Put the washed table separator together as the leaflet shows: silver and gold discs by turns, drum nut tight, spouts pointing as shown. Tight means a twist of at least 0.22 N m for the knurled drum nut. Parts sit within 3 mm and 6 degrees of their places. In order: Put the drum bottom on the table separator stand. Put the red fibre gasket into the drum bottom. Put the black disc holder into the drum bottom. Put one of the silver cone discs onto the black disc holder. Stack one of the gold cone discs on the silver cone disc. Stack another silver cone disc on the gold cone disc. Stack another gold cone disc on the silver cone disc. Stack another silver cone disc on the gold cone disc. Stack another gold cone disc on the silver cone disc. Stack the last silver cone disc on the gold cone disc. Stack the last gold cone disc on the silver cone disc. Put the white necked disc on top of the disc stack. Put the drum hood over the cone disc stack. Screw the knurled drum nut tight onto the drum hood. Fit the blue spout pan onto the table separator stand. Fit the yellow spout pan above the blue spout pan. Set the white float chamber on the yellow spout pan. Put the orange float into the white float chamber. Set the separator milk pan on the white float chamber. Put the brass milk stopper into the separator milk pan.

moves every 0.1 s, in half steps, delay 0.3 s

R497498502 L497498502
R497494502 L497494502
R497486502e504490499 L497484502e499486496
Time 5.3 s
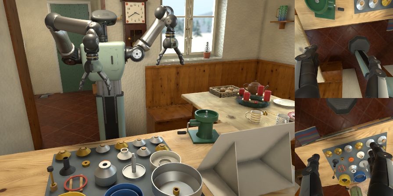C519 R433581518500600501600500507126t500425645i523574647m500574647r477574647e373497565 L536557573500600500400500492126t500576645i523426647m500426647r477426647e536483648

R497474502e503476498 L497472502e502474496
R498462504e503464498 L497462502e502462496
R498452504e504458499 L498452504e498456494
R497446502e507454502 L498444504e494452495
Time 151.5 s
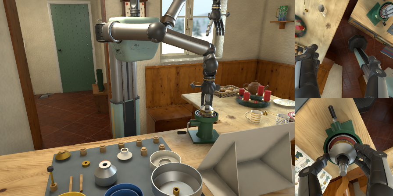C519 R582612525499600502524499597071t500452645i523534647m500541646r477535646e513512528 L614518624500600500423500437126t500576645i523426647m500426647r477426647e570444686

R388484493t500498500
R384502494t500501500
R387512494t500502500
R388518496t500503500e420498448
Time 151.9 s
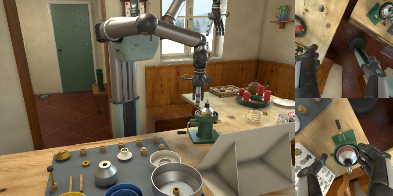C519 R566603524500600501524499597084t500446645i523546647m500548646r477546647e500503513 L614518624500600500423500437126t500576645i523426647m500426647r477426647e570444686

R387520494500500500500
R387520491
R386522490
R388522486
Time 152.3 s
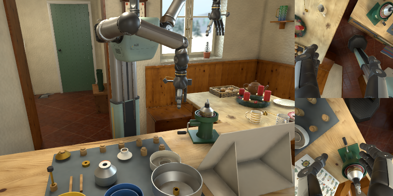C519 R542605523500600502524498597083t500448645i523549647m500548646r477549647e481502499 L614518624499600500423500437126t500576645i523426647m500426647r477426647e571444686

R389522485
R389522485e404510481
R388522483e402506488
R391520480500498500500e397508494
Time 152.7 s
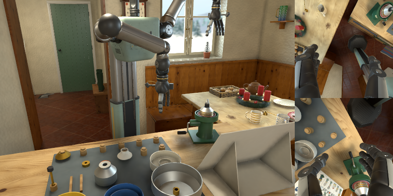C519 R518610520500600502525498597082t500449645i523549647m500548646r477549647e461504491 L614518624500600500423500437126t500576645i523426647m500426647r477426647e571444686

R392520478e392510500
R388522476
R391522473e373526520
R391522470e372532531
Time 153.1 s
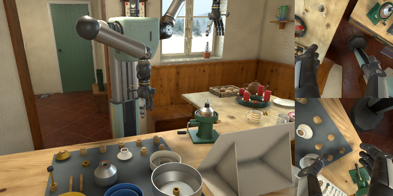C519 R494615516500600502524498597082t500449645i523549647m500548646r477549647e439506488 L614518624500600500423500437126t500576645i523426647m500426647r477426647e571444686

R391522468e375528544
R393522466e380526555
R393522464e388522561
R398520460
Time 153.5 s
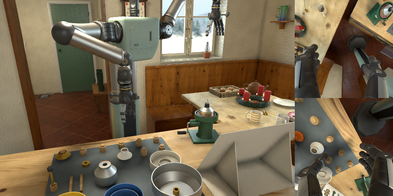C519 R471620510501600502524498597082t500449645i523549647m500548646r477549647e411511492 L614517624500600500423500437126t500576645i523426647m500426647r477426647e571444686

R399520457
R400520456500500500500
R402522455
R403522453
